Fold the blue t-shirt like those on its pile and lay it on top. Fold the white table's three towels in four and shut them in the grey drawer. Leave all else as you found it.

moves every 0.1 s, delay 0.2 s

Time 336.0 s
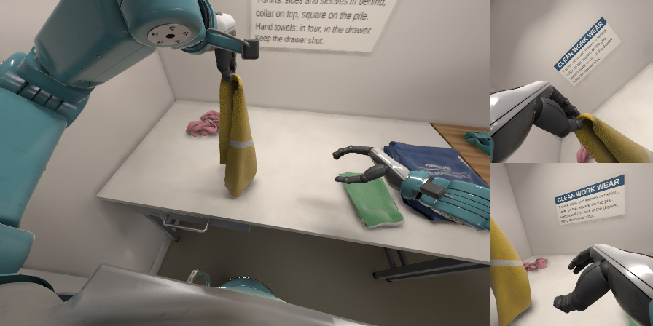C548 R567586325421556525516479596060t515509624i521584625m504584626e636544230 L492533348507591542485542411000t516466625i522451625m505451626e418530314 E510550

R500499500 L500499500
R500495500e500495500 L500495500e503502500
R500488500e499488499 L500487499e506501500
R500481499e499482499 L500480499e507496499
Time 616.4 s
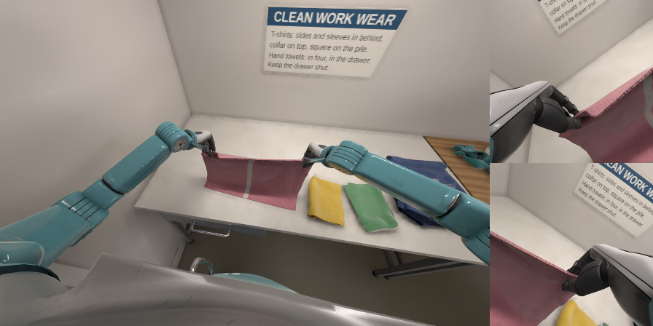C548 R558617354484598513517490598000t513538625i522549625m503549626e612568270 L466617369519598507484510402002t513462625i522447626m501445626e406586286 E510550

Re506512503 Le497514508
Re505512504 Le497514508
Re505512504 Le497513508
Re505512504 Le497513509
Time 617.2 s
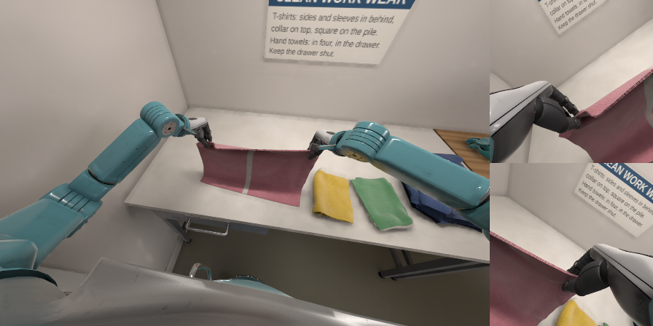C548 R557600350484598513517490598000t513538625i522549625m503549626e615561270 L465600366519598507484510402002t513462625i522447626m501445626e404581289 E510550

R501501500e503511504 Le499511509
Re503509504 L499499501e499509507
Re502507503 Le499506506
hold
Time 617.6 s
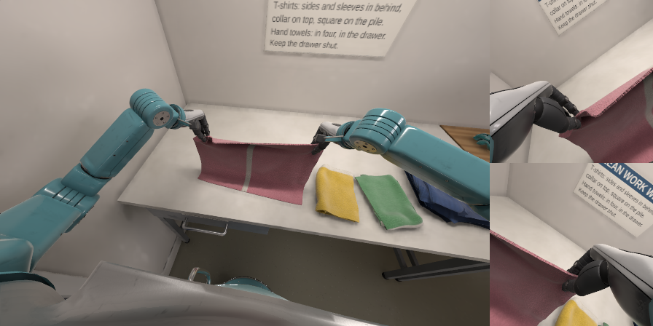C548 R557591348484598513517490598000t513538625i522549625m503549626e616558270 L465592363519598507484510402002t513462625i522447626m501445626e403579291 E510550

R502501500e502503501 Le499503503
hold
R501502500
hold
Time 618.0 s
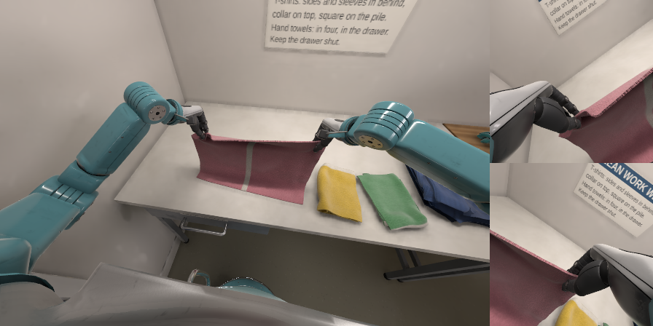C548 R557588347484598513517490598000t513538625i522549625m503549626e616557270 L464588362519598507484510402002t513462625i522447626m501445626e403577292 E510550

hold
hold
hold
hold
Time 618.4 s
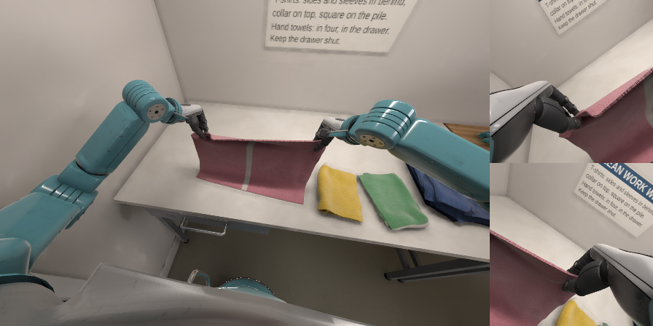C548 R557587347484598513517490598000t513538625i522549625m503549626e617556270 L464587362519598507484510402002t513462625i522447626m501445626e403577292 E510550

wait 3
R502505504501500500500 L500503504501500500500
R503509509 L501507509
R504514514502499499500 L502512515502500500500
R505516518503499499500 L502515519503500500500
R506518520503500499500 L502517521504500500500
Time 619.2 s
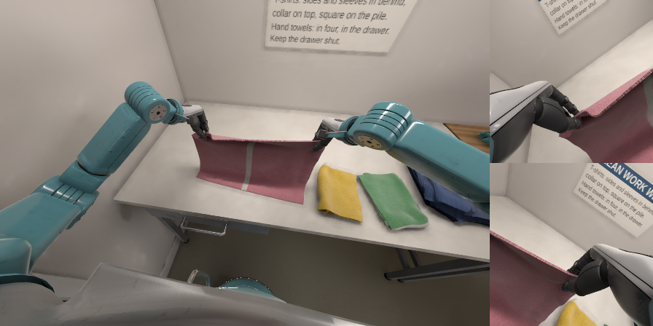C548 R557589348484598514517489598000t513538625i522549625m503549626e616557270 L465589364519598507484511402002t513462625i522447626m501445626e404578292 E510550

R506519520503500499500 L502516521504500500500
R506519521 L503516521503499499500
R506518520503500500500 L503516521504499499500
R506518520503500500500 L502516521504500500500
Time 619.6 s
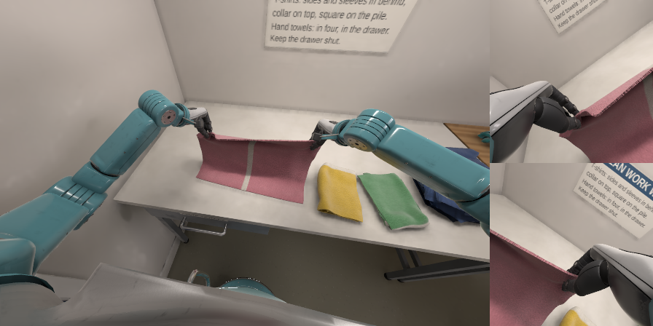C548 R558594355486597517516485598000t513538625i522549625m503549626e613560272 L466595371519598511483514402002t513462625i522447626m501445626e407580292 E510550

R506519520503500499500 L502517521504500500500
R506519521503500499500 L503516522504500500500
R506519521503500499500 L503516522504500500500
R506518520503500499500 L502515522504500500500
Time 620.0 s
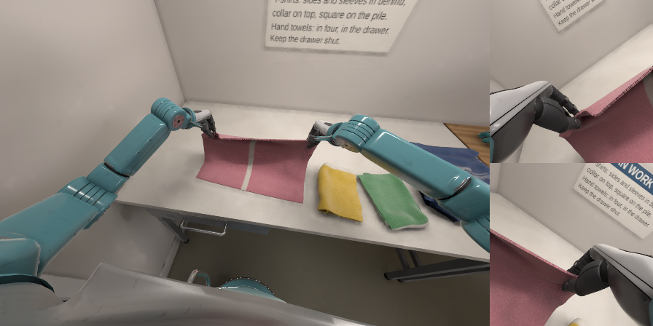C548 R560602365486597521516481597000t513538625i522549625m503549626e609564274 L467603381520597515484519403002t513462625i522447626m501445626e411582294 E510550

R506518520503500499500 L502516521504500500500
R506519520504500499500 L503516521504499500500
R506519520e488504507 L502516522504499500500
R506519520503500499500e486502509 L502515522504500500500
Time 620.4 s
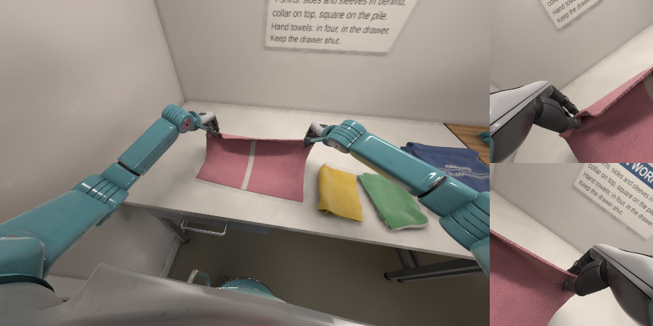C548 R562609374487596525516477596000t513538625i522549625m503549626e604566277 L469610390521596519484523404002t513462625i522447626m500445626e417583296 E510550

R507518521504500499500 L502515522504500500500
R507518521 L502515522504500500500
R506518520503500500500 L503515521503500499500
R505514516503500500500 L502512518503500499500
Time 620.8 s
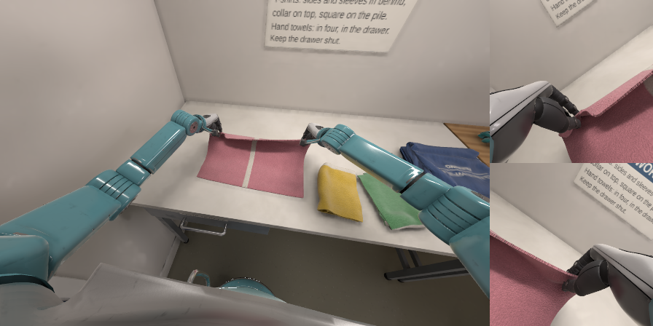C548 R563616383488595530515472595000t513538625i522549625m503549626e598568281 L470617398521595523484527405002t513462625i522447626m500445626e424582299 E510550

R505511511502500499500 L500508513503499500500
R504506506 L499503508
hold
hold
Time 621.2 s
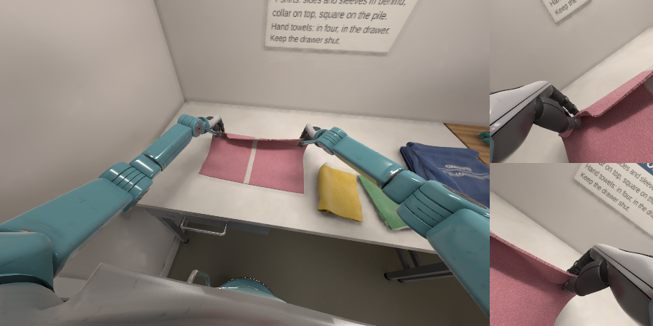C548 R564622390488594532515470594000t513538625i522549625m503549626e590569284 L471623405523594526485530406002t513462625i522447626m500445626e430579303 E510550

hold
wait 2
R502500495501500500500 L498495498
R501496489 L497492493502500500500
R500493482501501500500 L495489487503500500500
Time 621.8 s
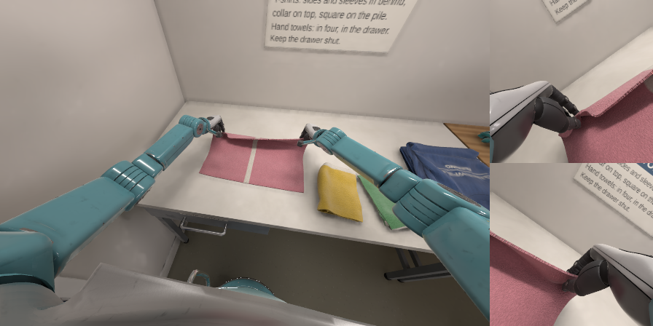C548 R564622391488594533515469594000t513538625i522549625m503549626e589569285 L472623406522594527485530406002t513462625i522447626m500445626e431579303 E510550

R498492478502501499500 L494488482503501500500
R498494476503500499500 L494490480503501500500
R498496475504500499500 L494493480504500500500
R498498473504501499500 L494495479505500499500
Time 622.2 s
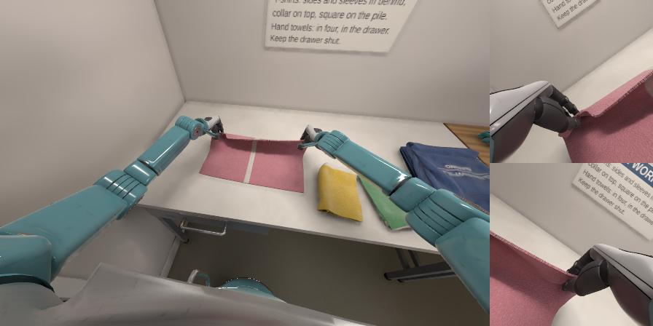C548 R563619385489593535516467593000t513538625i522549625m503549626e596572280 L471620401523593529484533407002t513462625i522447626m500445626e425583299 E510550

R497499473504501499500e516509479 L494496478505501499500
R497501473505500499500 L494497478505501499500
R498503473505500499500 L495499479506500499500
R498505473504500499500 L495502479506500499500
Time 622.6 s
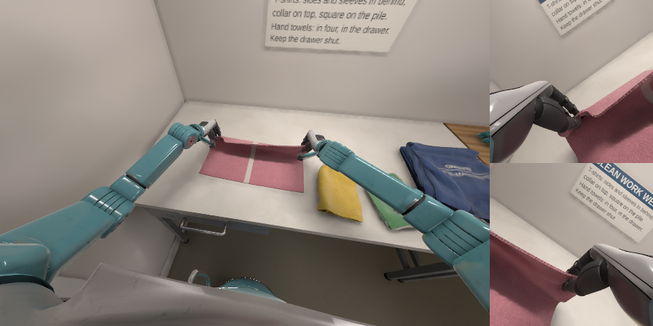C548 R561617374490591541516461591000t513538625i522549625m503549626e603576271 L469618392524591534484538409002t513462625i522446626m500445627e418589290 E510550

R498508474504501499500 L495505478505501499500
R497511475504501499500 L494508479505501499500
R498513475504501499500 L495510480505501499500
R498513476504500499500e504510480 L496510480505500500500
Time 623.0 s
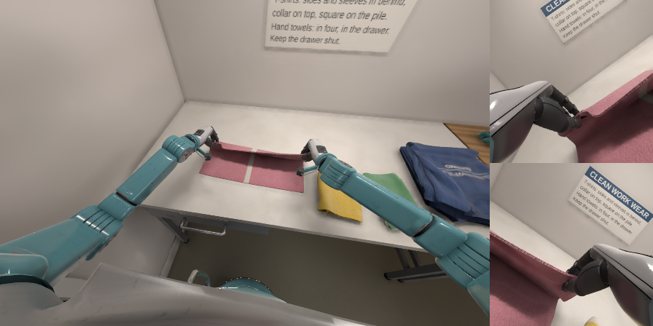C548 R560618364491588548516454587000t513538625i522549625m503549626e606581263 L467619383525588541484545412002t513462625i522446626m500444627e413594280 E510550

R498515476504500499500e503509481 L496511481504500500500
R498516477503500498500 L496513481504501499500
R498517477503500498500 L496513482504501499500
R498518478503501499500 L496515483504500499500
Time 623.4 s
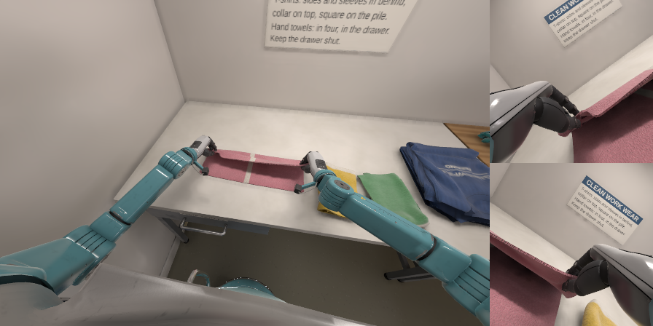C548 R558622355492585553516449585000t513538625i522549625m503549626e607586254 L466623375526585545484550415001t513462625i522446626m500444627e411598270 E510550

R499519479503501499500 L496515484505500499500
R500517483503500499500 L497514487
R500514488 L498510491503501500500
R501509493501500499500 L499505496
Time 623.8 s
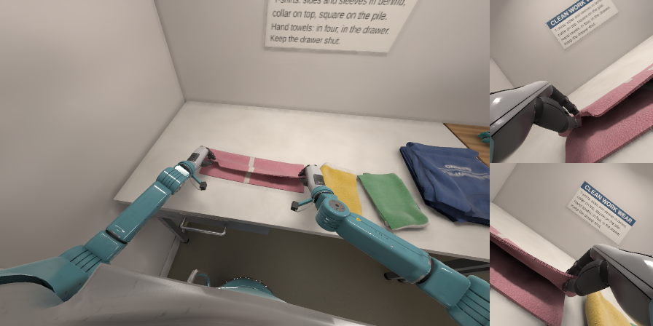C548 R557629346494582557517444581000t513538625i522549625m503549626e607591247 L464630367528582550484555418001t513462625i522446626m500444627e411602260 E510550

L499501499501500500500
hold
hold
hold
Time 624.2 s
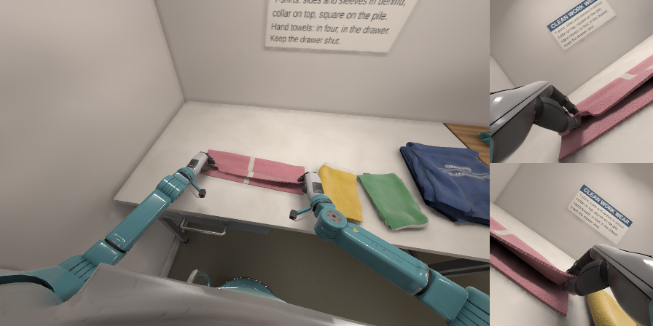C548 R556632343494580560516442580000t513538625i522549625m503549626e606593243 L464633364528581552484557420001t513462625i522446626m500444627e412603256 E510550

Rt506537482i497479489m502488493 Lt506464482i497525488m504513493
Rt504518492i499494496m501501497 Lt504483492i498509495m504504496
Rt502494499i499513501m501513500 Lt502506498i499491499m503491498
Rt502486499i499518501m501516499 Lt502514500i500487499m501487499
Rt502483500i499521500m501516499 Lt502516500i500484499m501487499
Rt501487500i499513499m500511499 Lm501492500
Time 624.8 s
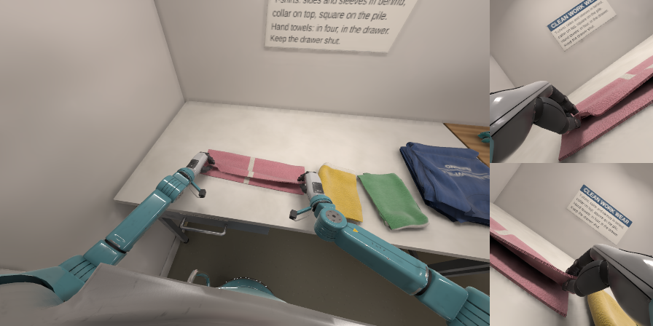C548 R556632343494580560516442580000t514539624i522553626m504554626e606593243 L464633364528581552484557419004t514462624i521444626m503442626e412603256 E510550

Rt500495500i500504499m500505500 L502499500t500505500i500495500m501498500
Rt499500500 Lt500501500i500500501
Rt500501500
Lt500499500i500501500
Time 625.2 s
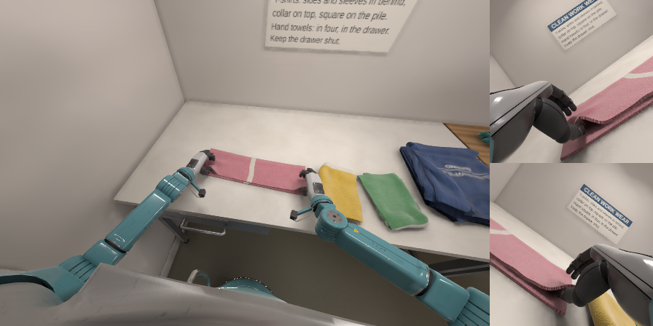C548 R557633342494580559516442580032t515523624i521571625m504570625e606592243 L463633365528581552484557420032t515476624i521429625m504430625e412603256 E510550

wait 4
R499500501 L500500501
hold
hold
hold
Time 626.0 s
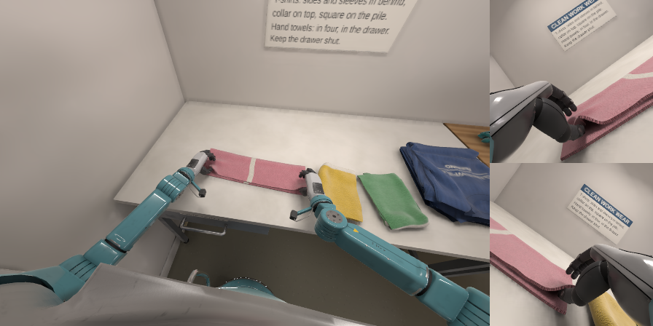C548 R556633343494580559516442580031t515524624i521570625m504570625e606593243 L464632365528581552484557420030t515476624i521430625m504430625e412603257 E510550

R501496497 L498496497
R501492493 L496492494
R501487490 L495486491
R501483488 L494483490
R501481488e512491497 L495481490e484493495
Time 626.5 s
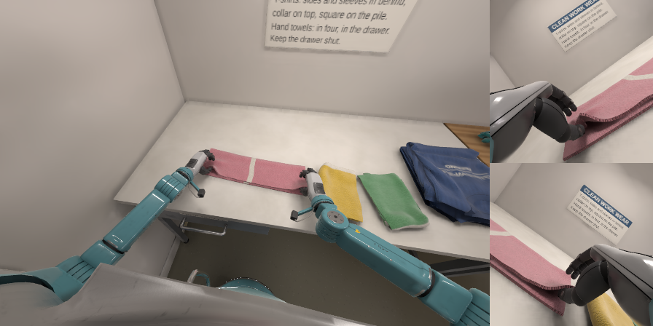C548 R557631341494580559516442580031t515524624i521570625m504570625e607592242 L463631363528581552484558420030t515476624i521430625m504430625e411602255 E510550

R501480490 L495480491e485492497
R501479492 L495479492
R501479492 L496479493
R500482494 L497482495
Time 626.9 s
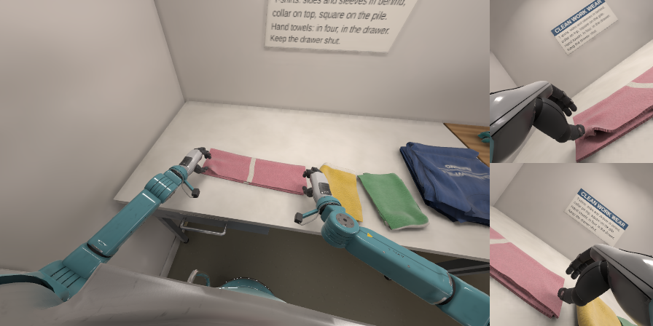C548 R557624337494580559516442580031t515524624i521570625m504570625e611589241 L461624360528581552484557420030t515476624i521430625m504430625e405600253 E510550

R500487497 L498487497
R500493499 L499493499
L500498500
hold
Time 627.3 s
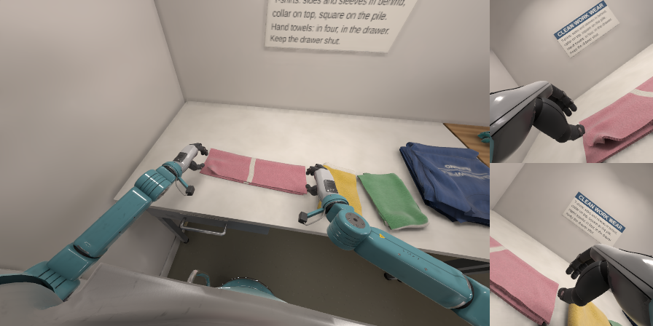C548 R557616334494580559516442580031t515524624i521570625m504570625e614586240 L459616357528581552484558420030t515476624i521430625m504430625e401598253 E510550

hold
L503503499501499501500t500506500i500494500m500494500
L506507497502497502500t500510500i500490500m500490500
L510512496504495503500
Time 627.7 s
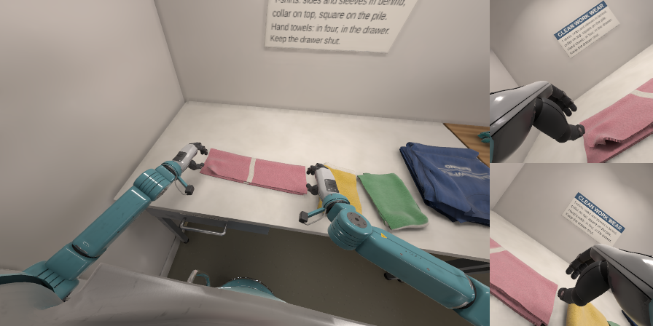C548 R557615334494580559516442580031t515524624i521570625m504570625e614586240 L459615357528581552484558420030t515476624i521430625m504430625e401598253 E510550

L512514496505494504500
L511517497505495504500
L509518499505495504500
R500500500 L508519501505495504500
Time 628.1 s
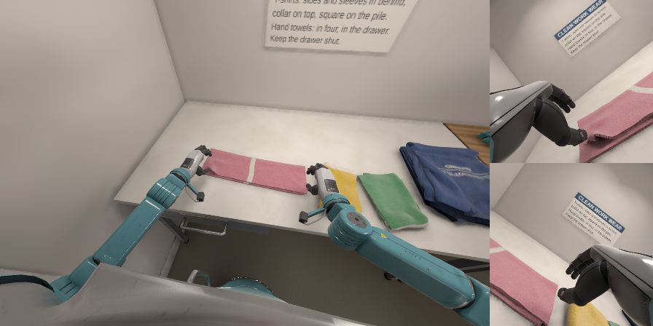C548 R557615334494580559516442580031t515524624i521570625m504570625e614586240 L463620356520579558487561422049t515485624i521421625m504421625e411604247 E510550

L508518502505496503500
L505515503504498502500
L503511503502499502500
L501506502501499501500
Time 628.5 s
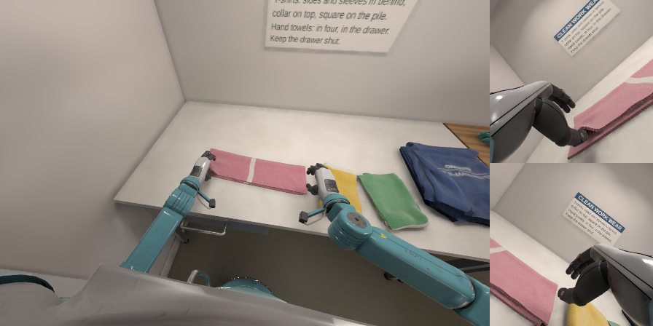C548 R557615334494580559516442580031t515524624i521570625m504570625e614586240 L466628357513575565488566426050t515486624i521421625m504421625e426609242 E510550

hold
hold
hold
hold
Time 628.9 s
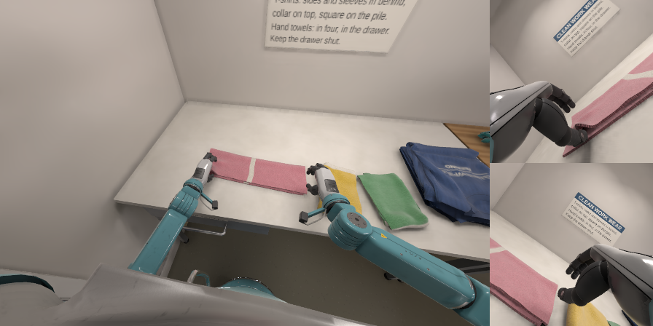C548 R557615334494580559516442580031t515524624i521570625m504570625e614586240 L467630357511574566488567427050t515486624i521421625m504421625e431610241 E510550

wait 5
L501501502
L502501504
L503502507
L503502509
L503501510
L502500510
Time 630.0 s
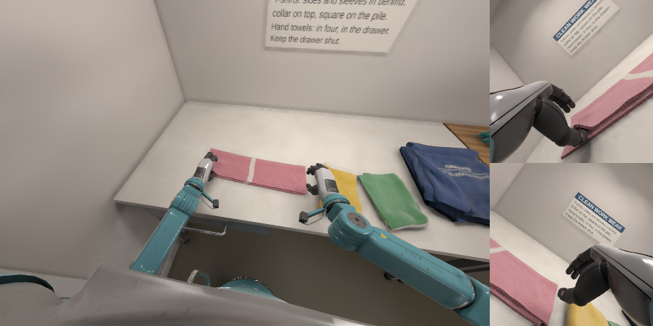C548 R557615334494580559516442580031t515524624i521570625m504570625e614586240 L467630359511574566488567427050t515486624i521421625m504421625e432610242 E510550

L502500510
L501500510
L501498510
L501497509
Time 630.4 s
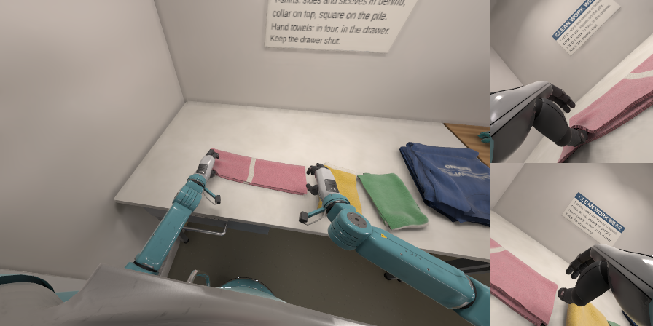C548 R557615334494580559516442580031t515524624i521570625m504570625e614586240 L468631363511574566488567427050t515485624i521421625m504421625e433610246 E510550

L501495507
L500496505
hold
L500499501
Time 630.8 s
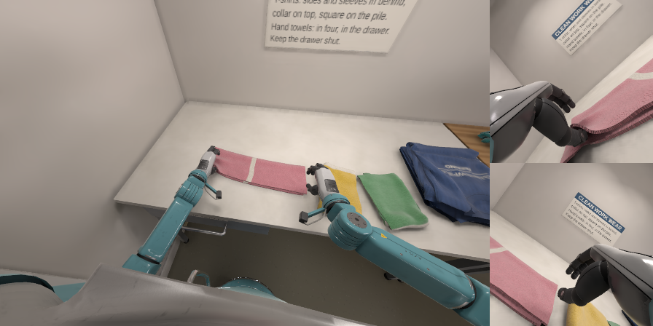C548 R557615334494580559516442580031t515524624i521570625m504570625e614586240 L469629367511574566488567427050t515486624i521421625m504421625e433610250 E510550

hold
hold
hold
L500501499t500494500i500505500m500505500
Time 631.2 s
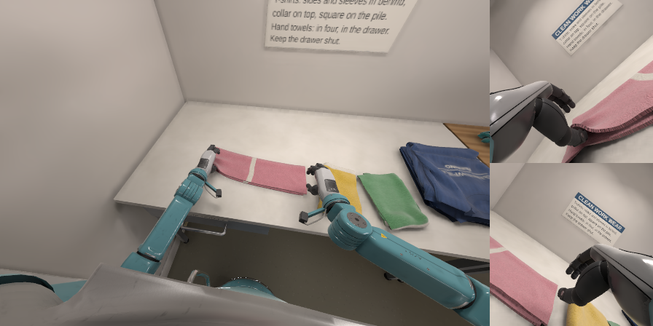C548 R557615334494580559516442580031t515524624i521570625m504570625e614586240 L469629368511574566488567427050t515486624i521421625m504421625e433610251 E510550

L500502498
Li500505500m500505500
Lt500496500i500505500m500505500
Lt500496500i500505500m500505500
Li500505500m500505500
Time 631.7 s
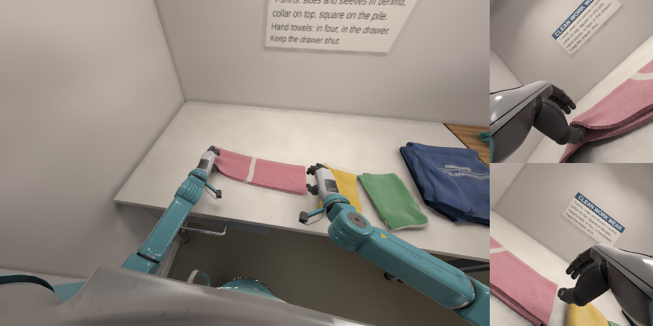C548 R557615334494580559516442580031t515524624i521570625m504570625e614586240 L469629367511574566488567427041t515481624i521425625m504425625e433610250 E510550

Lt500496500i500505500m500505500
Lt500496500i500505500m500505500
Lt499496500i500505500m500505500
Lt499496500i500505500m500505500
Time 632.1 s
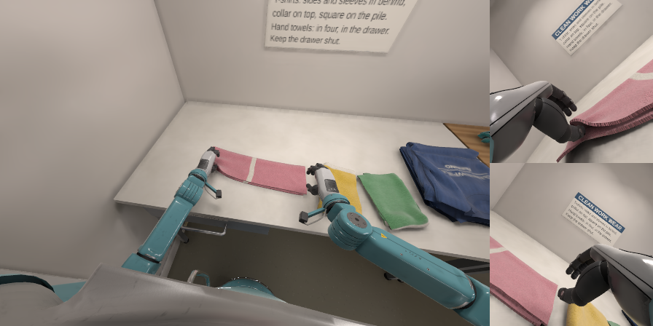C548 R557615334494580559516442580031t515524624i521570625m504570625e614586240 L469629367511574566488567427032t516478624i521430625m504430625e433610250 E510550

Lt500495500i500505500m500505500
Lt500495500i500505500m500505500
Lt500495500i500505500m500505500
Lt500495500i500505500m500505500
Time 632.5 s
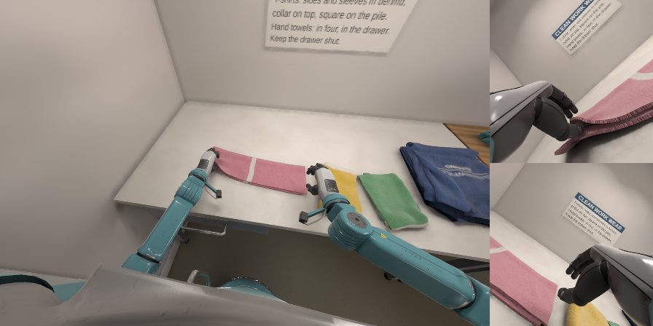C548 R557615334494580559516442580031t515524624i521570625m504570625e614586240 L469629367511574566488567427021t515473624i521437625m504437625e433610250 E510550

Lt500495500i500505500m500505500
Lt500495500i500506500m500505500
Lt500495500i500506500m500506500
Lt500495500i500506500m500506500
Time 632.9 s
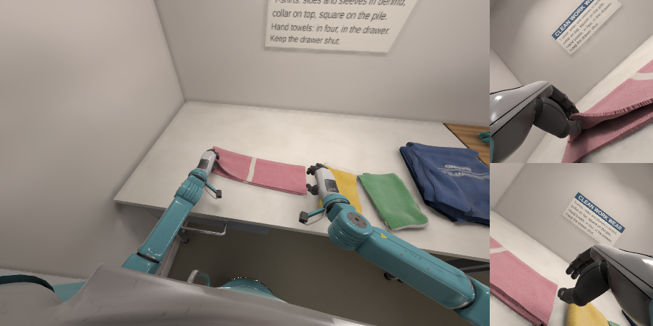C548 R557615334494580559516442580031t515524624i521570625m504570625e614586240 L469629367511574566488567427009t515467625i521443626m504443626e433610250 E510550

Lt500494500i500506499m500506500
Lt500493499i500506498m500507499
Lt500494498m500504498
Lt501478492i498514494m500509495
